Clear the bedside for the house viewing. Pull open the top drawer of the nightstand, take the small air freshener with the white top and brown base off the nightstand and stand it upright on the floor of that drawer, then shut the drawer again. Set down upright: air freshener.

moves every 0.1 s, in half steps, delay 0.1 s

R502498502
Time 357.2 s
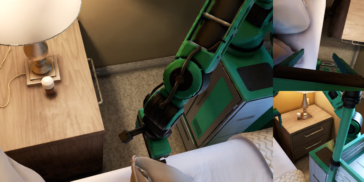C558 R534697317500600500471500596128e578554380

R500504510500504500500
R493512526500510502500
R484526549498518504500
R475536569498528504460
R469546587498534504460
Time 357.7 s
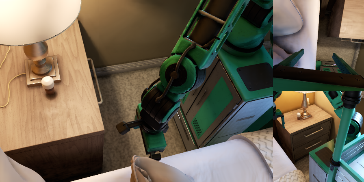C558 R531701324498600499480500598114e577553381

R466550595498536506460
R466550597496536506460
R466552597496538506470
R466552599496538506500
R466552597496538506500
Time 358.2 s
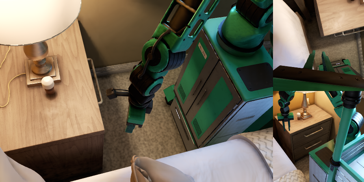C558 R522714348494600498513503599030e569555389

R466550597496538504500
R464552599496538504500
R464552599496538504500
R466552599494538506500
R466552595494536506500
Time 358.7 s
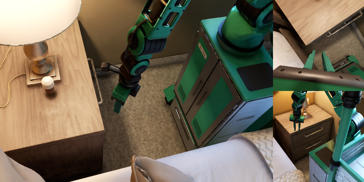C558 R513728373489599497546508589030e557560397

R466552599494538506500
R466552597494538504500
R464552599492538504500
R464550595492536504500
R464550599492538506500
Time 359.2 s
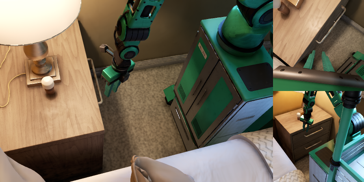C558 R504742398484599495572515568030e543570409

R466550597492536506500
R466552597492536504500
R469550593492536504500
R469546589492534504500
R475536571492526504500
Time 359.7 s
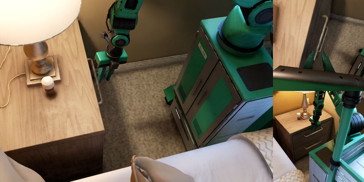C558 R495756423479598494589522540030e531583427

R482524549494518502500
R491512526498510502500
R497506516498506502500
R500502506
hold
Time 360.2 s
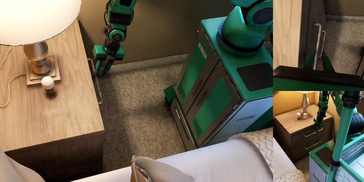C558 R491761432477597493593524527030e527589437

hold
hold
hold
hold
R502496502
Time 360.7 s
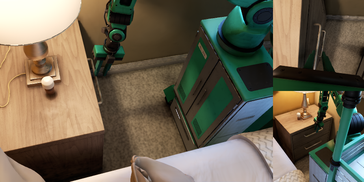C558 R491761432477597493593524527030e527590437

R504494502
hold
R502498500
hold
hold
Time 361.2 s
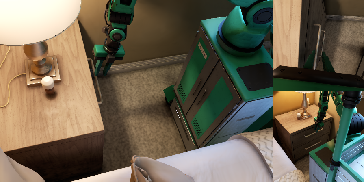C558 R491761433477597493593524527030e528589437

R496508498
R488524496
R484538495
R482546495
R486546495
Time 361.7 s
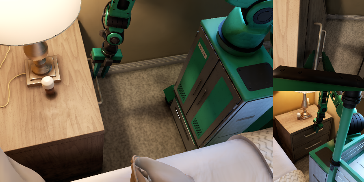C558 R489767432477597493593524527030e525594437

R490540496
R494526500
R498510500
hold
R502496500500500500470
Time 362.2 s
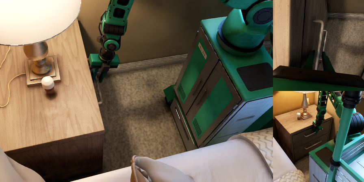C558 R487775431477597493593524527030e522603437

hold
hold
hold
hold
hold
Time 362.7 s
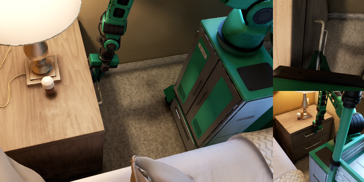C558 R486774431476597493593525527011e522603436

hold
R514500505
R524500507
R544500512
R559500518e496514498
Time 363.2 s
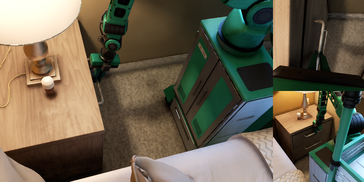C558 R488774431476597493593525528012e522603437

R575500523
R589500527
R603500530
R609500532
R611500532
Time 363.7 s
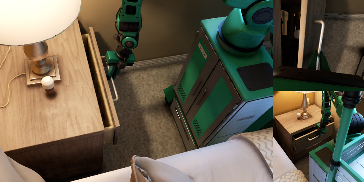C558 R506774437475597493593526528012e522602440

R611500532
R611500532
R609500532
R611500532
R609502532
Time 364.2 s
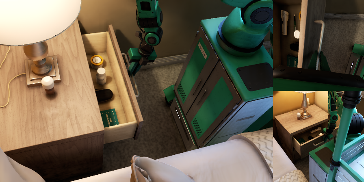C558 R531774444475597493593526528012e522606451

R599502530
R589502525
R569502521
R554502514
R536502509
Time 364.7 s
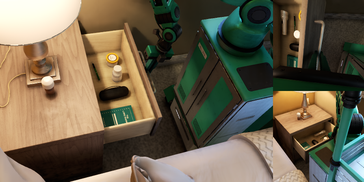C558 R550774450475597493593526528012e524615470

hold
hold
hold
R502498502500500500500
hold
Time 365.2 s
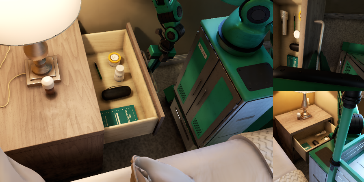C558 R553774451476597493593525527012e525617474

hold
hold
R502498502500500500516
hold
hold
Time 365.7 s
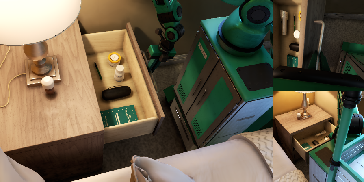C558 R553774451476597493593525528012e525617474

hold
hold
hold
R504498500
R510486502500500494500
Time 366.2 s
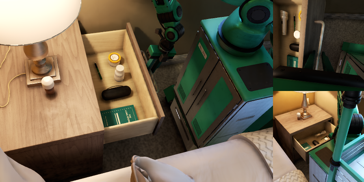C558 R552774451476597493593525527028e525616474

R514468503502500490500
R512440502505500484500
R508418502505500480500
R500402498507500476500
R490396494507498476500
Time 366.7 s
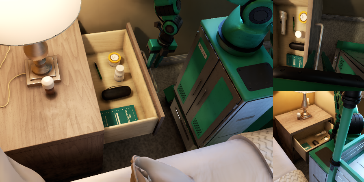C558 R554761451488599496595513528028e527599461

R467408479507496484500
R441428466502496494500
R422448453500494502500
R412458449500494506540
R410464445500492508540
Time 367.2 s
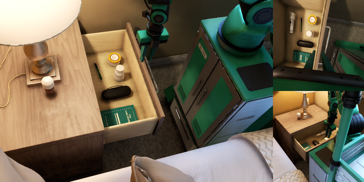C558 R541742443495600499595505532028e540569438

R410466445500492510540
R412466449500494510540
R420468455500494508524
R437474464500496508500
R461484477500496506500
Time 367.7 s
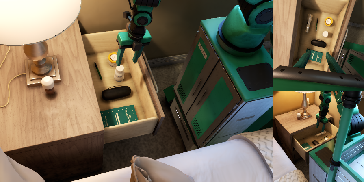C558 R519733430488599498592511537068e547561428

R478490487
hold
hold
hold
hold
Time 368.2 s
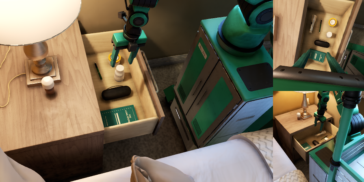C558 R515732428486599498591513538072e549560426

hold
hold
hold
R502500502
hold
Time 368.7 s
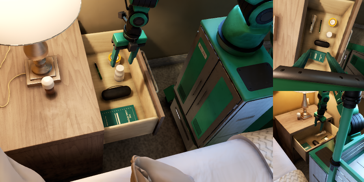C558 R515732428486599498591513538072e549560426

hold
hold
R488494494500496504500
R473488483502490508500
R451482470504484512500
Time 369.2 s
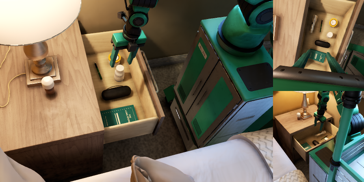C558 R513732427485599498590515540072e548560426

R433476460507478516500
R424474455511474520500
R420472451513472521500
R418472453515472521500
R420472453517472521500
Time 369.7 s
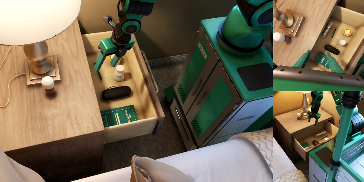C558 R495726416471596501577523560072e551559417

R420472453519474519500
R422472455521476517500
R422474455523476517500
R424476457525478517500
R422482457527478515500
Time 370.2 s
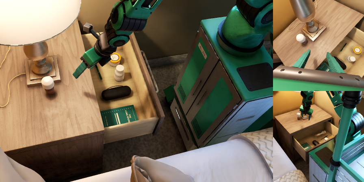C558 R474720405455589510557520579072e552562404

R424488457528480513500
R426498457530482511500
R435502462528484509500
R455504474520488507500
R471502483512494504500
